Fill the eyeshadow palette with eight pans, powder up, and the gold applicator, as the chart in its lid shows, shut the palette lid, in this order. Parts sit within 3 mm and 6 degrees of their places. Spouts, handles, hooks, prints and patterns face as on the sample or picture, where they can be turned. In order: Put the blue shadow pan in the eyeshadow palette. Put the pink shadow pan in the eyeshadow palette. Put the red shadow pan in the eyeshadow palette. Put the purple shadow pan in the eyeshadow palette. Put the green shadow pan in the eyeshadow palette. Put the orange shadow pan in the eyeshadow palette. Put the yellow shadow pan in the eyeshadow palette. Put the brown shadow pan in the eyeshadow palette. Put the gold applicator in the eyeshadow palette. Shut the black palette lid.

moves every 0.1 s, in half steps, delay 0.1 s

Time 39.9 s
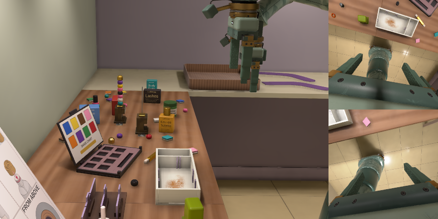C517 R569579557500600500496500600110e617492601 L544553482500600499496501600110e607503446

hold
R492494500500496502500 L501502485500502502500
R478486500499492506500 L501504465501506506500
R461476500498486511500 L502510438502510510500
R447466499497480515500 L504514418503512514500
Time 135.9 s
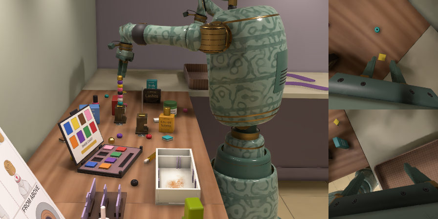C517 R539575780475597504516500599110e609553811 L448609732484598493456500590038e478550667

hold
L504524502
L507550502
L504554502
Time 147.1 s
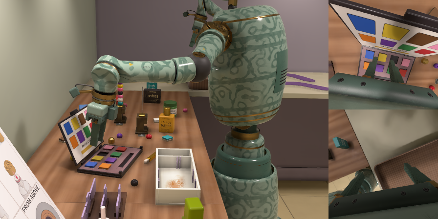C517 R539575780475597504516500599110e609553811 L451614523483598504524500597032e526562553

L505470553500482500500
L506484574501472499500
L509494592501468499500e533500494
L511500602501466499500e526498495
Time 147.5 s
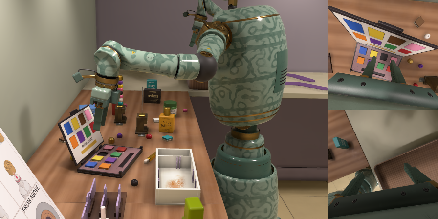C517 R539575780475597504516500599110e609553811 L452606534482598502512500599038e531562552

L510502605501466499500e516494496
L509502604503466500500
L506502604503466500500
L497500596503464500500
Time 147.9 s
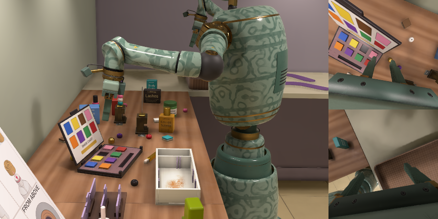C517 R539575780475597504516500599110e609553811 L454606556483598497486501599038e535560551

L484500580501464499500e455480504
L464502558501464499500
L446502536503462500500
L432502512503464500500
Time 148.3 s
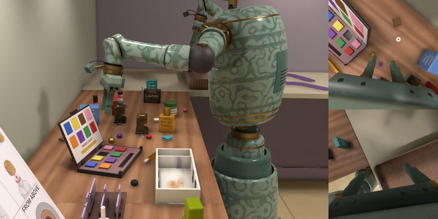C517 R539575780475597504516500599110e609553811 L450606573484598492460501592038e526555552

L417500493500464500500
L406500478500464500500
L403502473499466501500
L416508472499470501500
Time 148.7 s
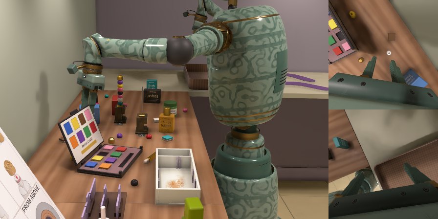C517 R539575780474597504516500599110e609553811 L433607572487599489437500577038e509550558

L439518478500476503500
L460530483500484503500
L472542488
L482548492
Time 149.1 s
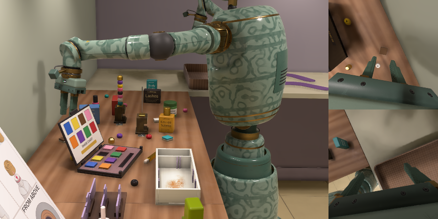C517 R539575780475597504516500599110e609553811 L419611568489599487423500564038e496548567

L492546494
L497530497
L501512499
hold
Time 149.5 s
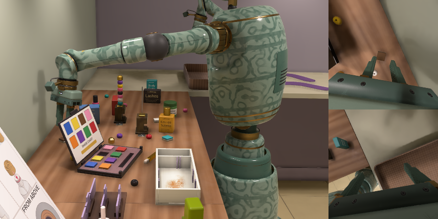C517 R539575780475597504516500599110e609553811 L416620567489599487423500564038e493550570

hold
hold
L500514492500498500500
L502530487
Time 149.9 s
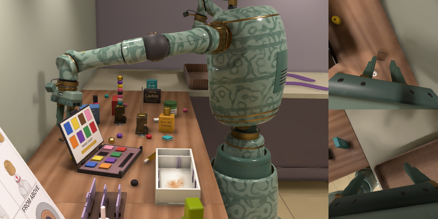C517 R539575780475597504516500599110e609553811 L416620567489598487423500564038e493550569

L502534487
L502530493
L500526497
L501520499e490498507
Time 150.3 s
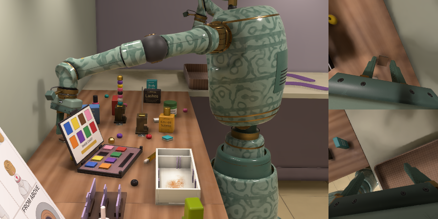C517 R539575780475597504516500599110e609553811 L416627564489598486423500563038e492551571

L501512499
hold
hold
L500500500500500500485
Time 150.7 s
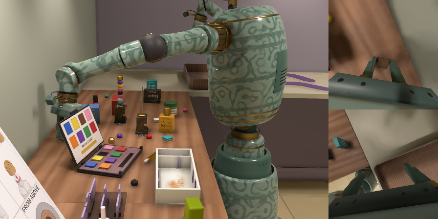C517 R539575780475597504516500599110e609553811 L416630564489598486423500563038e490551572

hold
hold
L503498500
hold
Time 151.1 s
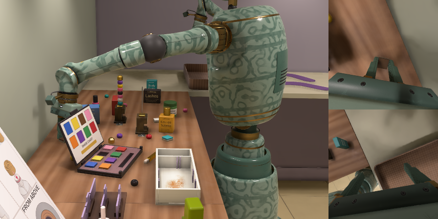C517 R539575780475597504516500599110e609553811 L416630564489598486423500563028e490551572

hold
hold
L500474500
L503448500
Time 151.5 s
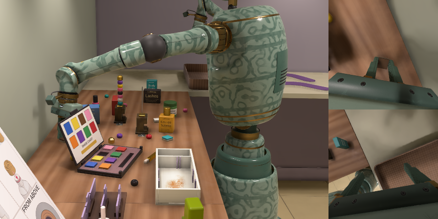C517 R539575780475597504516500599110e609553811 L417629564489598486423500563028e491551572

L511430503
L521426505500502500500
L529440508500508500500
L538460511500516500500
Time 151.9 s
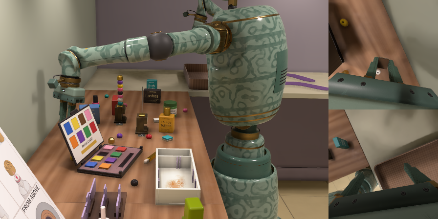C517 R539575780475597504516500599110e609553811 L419615565488598487424500565028e496549567

L559476519500524500500
L580484527500532497500
L597490530500538497500
L601498529501540499500
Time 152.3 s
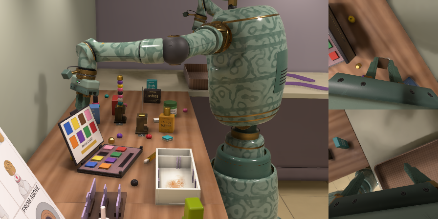C517 R539575780475597504516500599110e609553811 L433610570486598489438500578028e508550558

L594502519501540499500e585524468
L582500503501540499500e579524479
L564500484501540499500e573522484
L549502465500540497500e564520490
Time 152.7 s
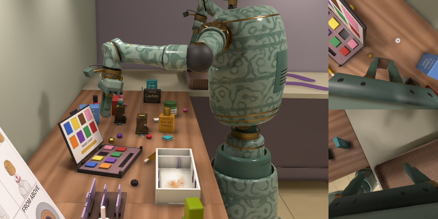C517 R539575780475597504516500599110e609553811 L452610572483598493464500593028e527555552

L532502446500540497500e550520495
L518500428500538500500e535520497
L502498411500538500500e518522502
L492500398500538500500e500518503
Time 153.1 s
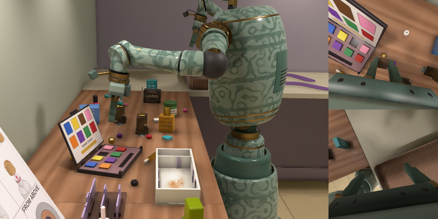C517 R539575780475597504516500599110e609553811 L458610560482598499492500600028e538559550

L487506400499538501500e484514504
L485510410497534500500e479514506
L488518432497526500500e479512506
L493526454497518500500
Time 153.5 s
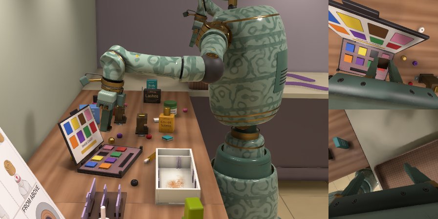C517 R539575780474597504516500599110e609553811 L455612539483598504519499598028e536563551

L495534472
L498542480499502501500
L499542490
L500538494
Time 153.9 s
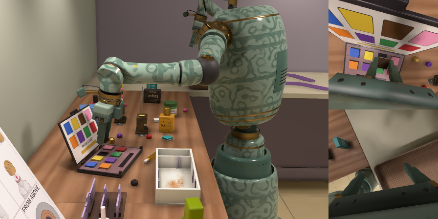C517 R539575780475597504516500599110e610553811 L454620534483598505525500597028e533565552

L501522499
hold
hold
hold
L501504499
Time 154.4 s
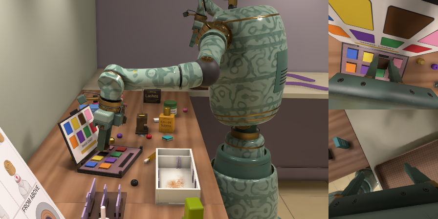C517 R539575780475597504516500599110e609553811 L454624533483598504525500597028e533566552

L501510499
L500510500
L500508500
L499506499
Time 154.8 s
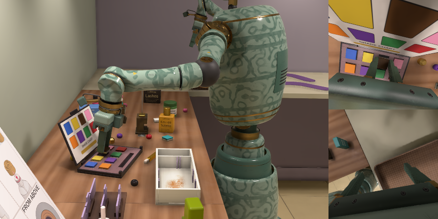C517 R539575780475597504516500599110e609553811 L454626533483598504525500597028e533566552

L497506500
L499508501e497510503
L501508499
L501506499
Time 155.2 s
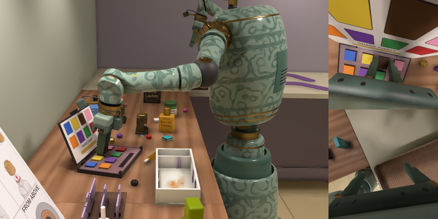C517 R539575780475597504516500599110e609553811 L454627533483598504525500597028e532567553

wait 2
L501500499
L500498500
L500496500
hold
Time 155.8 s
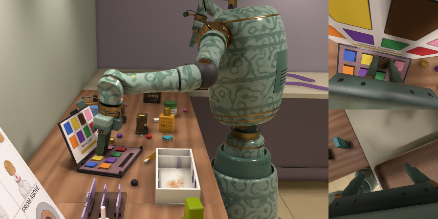C517 R539575780475597504516500599110e609553811 L454628533483598504525500597028e532568553

hold
hold
L500500503
hold
L499502501
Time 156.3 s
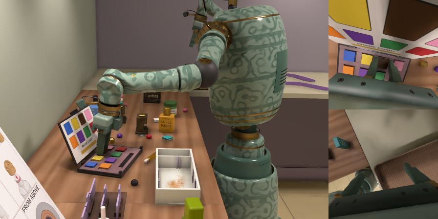C517 R539575780475597504516500599110e609553811 L454627534483598504525500597028e532567553

L500504500
L500504500
L501504499
hold
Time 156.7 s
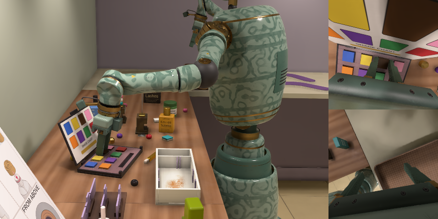C517 R539575780475597504516500599110e609553811 L453628534483598504525500597028e532567553

hold
L500500500500500500510
L500500500500500500504
hold
hold
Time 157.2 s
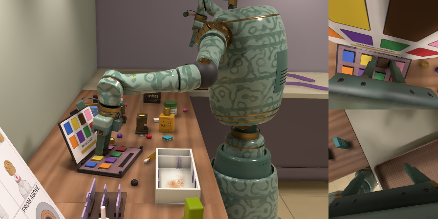C517 R539575780475597504516500599110e609553811 L453628534483598504525500597032e531567553

L500498500
L500482500
L501464501
L507450502
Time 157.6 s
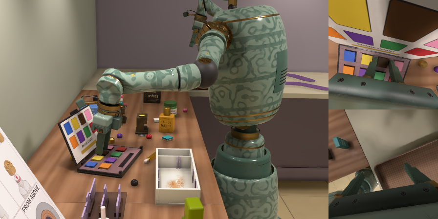C517 R539575780475597504516500599110e609553811 L453626534483598504525500597032e532567553

L511448500500498500494
L513462499501490499500e510492496
L516482499502482496500e510500499
L521494499502474496500
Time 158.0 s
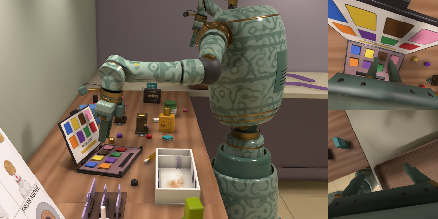C517 R539575780475597504516500599110e609553811 L456617534483599504520500598026e534564552

L528496501502466496500
L534498501502464496500
L537500501503464494500
L538500500503464494500e527496497
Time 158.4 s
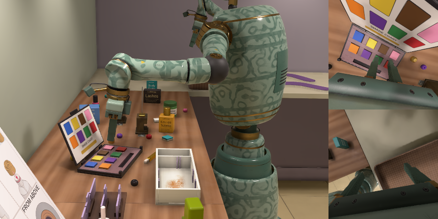C517 R539575780475597504516500599110e609553811 L462616534486599501495498600026e539563551

L537500501502464496500e531498498
L537500501502466496500e527496497
L537498501504466496500
L537500501504464496500
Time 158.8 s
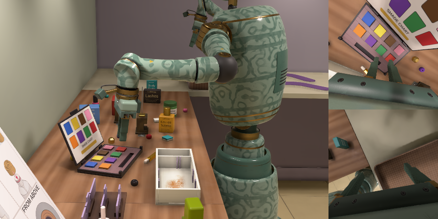C517 R539575780475597504516500599110e609553811 L470616534489599499469497595026e546562550

L537500501503464494500
L537500501502464496500
L537500501502464496500e528490501
L537500501503464494500e527494502
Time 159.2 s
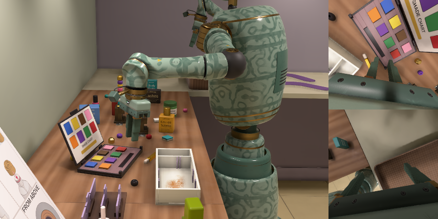C517 R539575780475597504516500599110e609553811 L478616534492600498444497583026e552559550

L537500501503464494500
L537500501503464494500
L537500501502466496500
L537500501502466496500
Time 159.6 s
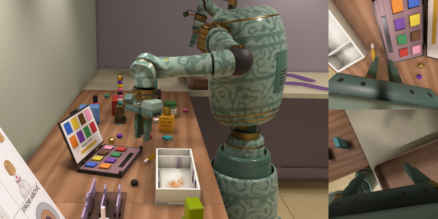C517 R539575780475597504516500599110e609553811 L486616535496600499423498564026e557556550

L535500503503466494500e525488504
L528502501504468496500
L521508499503474497500
L514516500500486497500
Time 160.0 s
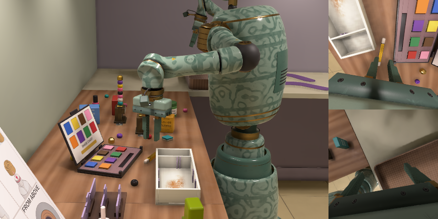C517 R539575780475597504516500599110e609553811 L492617535499600500410499544026e562553551

L510522502
L506516500500500500500
hold
hold
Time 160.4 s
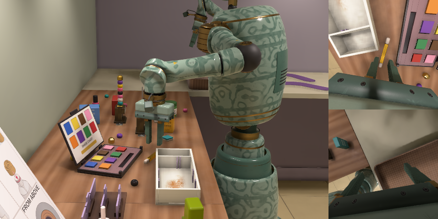C517 R539575780475597504516500599110e609553811 L494620535500600500408500540026e563553551

hold
L501516501500502500500e501516501
L501530501500504500500
L501532501500504500500
L500530500
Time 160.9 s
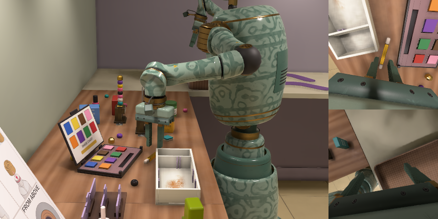C517 R539575780475597504516500599110e609553811 L494624535500600500409500542026e563556551

L500526500500502500500
L500520500
L501512501
hold
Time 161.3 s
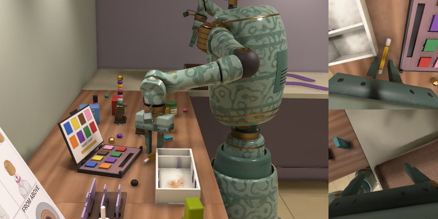C517 R539575780475597504516500599110e609553811 L494630535501600500410500543026e563559552

hold
L501498499500500500483
Le501506501
L500500500
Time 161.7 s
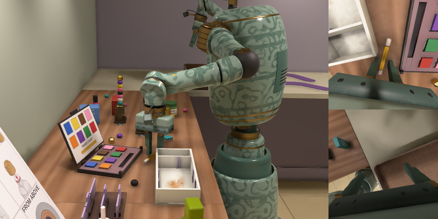C517 R539575780475597504516500599110e609553811 L494630536500600500410500543024e563559552

hold
hold
hold
L500478500
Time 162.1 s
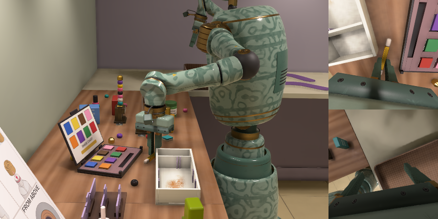C517 R539575780474597504516500599110e609553811 L494630536500600500410500543011e563559552

L499454499
L495440494500498500500e503472497
L486440491500496500500e490474495
L475460485500492500500
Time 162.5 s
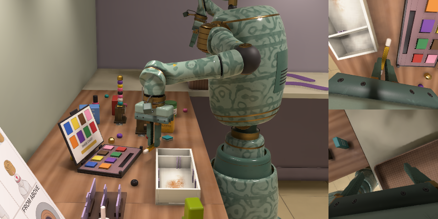C517 R539575780475597504516500599110e609553811 L493620535500600500409500542011e563555551

L468482480500488500500
L458494473500486500500
L453498470500486500500
L456502473500486500500e449506495
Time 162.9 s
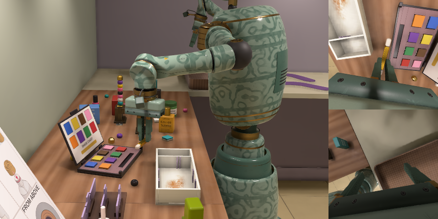C517 R539575780474597504516500599110e609553811 L486616530500600500406500534011e556551550

L463506477499488501500
L471516481499490501500
L477528484499492501500
L486534491
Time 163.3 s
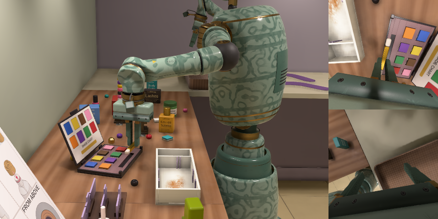C517 R539575780474597504516500599110e609553811 L478619525500600500403500526011e546553549

L496534496
L501520499
hold
hold
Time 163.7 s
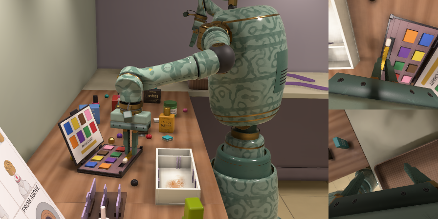C517 R539575780475597504516500599110e609553811 L477625524500600500403500525011e543555549

L490500501500498500500
L483502502
L486506502e484508501
L496508501e496512501
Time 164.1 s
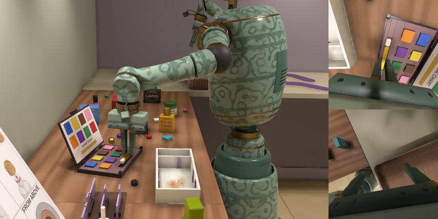C517 R539575780475597504516500599110e609553811 L475625525500600500403500524011e541554549

L500508500
L501506499
L500506500
L500508500
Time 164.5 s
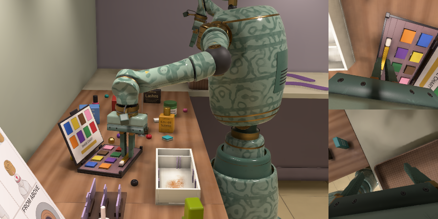C517 R539575780475597504516500599110e609553811 L474627525500600500403500524011e540556550

L500508500
L500508500
hold
hold
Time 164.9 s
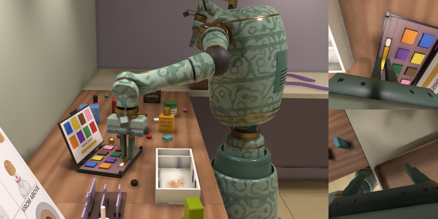C517 R539575780475597504516500599110e609553811 L474629525500600500403500524011e540557550

L500500500501500501504
hold
L500500500500500500500
hold
